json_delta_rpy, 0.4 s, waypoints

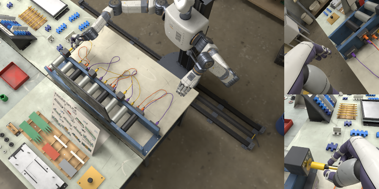R 750 -437 170, 61 2 -79, 3 -100 0, 3, tips 15 34 124, 16 61 125, 7 43 74, -10 40 66, -22 39 59. L 450 399 417, 0 0 -100, -100 0 0, 96, tips 15 12 123, 21 -106 124, 4 -106 125, -13 -107 122, -28 -104 102. Base. Camera 1033 758 1880, -22 -31 -93, -76 65 -3

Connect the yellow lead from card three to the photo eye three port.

{"right": {"position": {"x": 1.8, "y": 0.5, "z": 0.1}, "rotation": {"roll": 0.0, "pitch": 0.0, "yaw": -2.3}, "grip": 0.00, "thumb": {"thumb_x": 0.1, "thumb_y": 5.0, "thumb_z": 0.0}, "index": {"index_x": 0.2, "index_y": -5.9, "index_z": 0.1}, "middle": {"middle_x": -0.1, "middle_y": -0.4, "middle_z": -0.4}, "ring": {"ring_x": -0.1, "ring_y": 0.5, "ring_z": -0.2}, "little": {"little_x": 0.9, "little_y": 0.2, "little_z": -0.3}}, "left": {"position": {"x": 0.1, "y": 0.2, "z": -0.2}}}
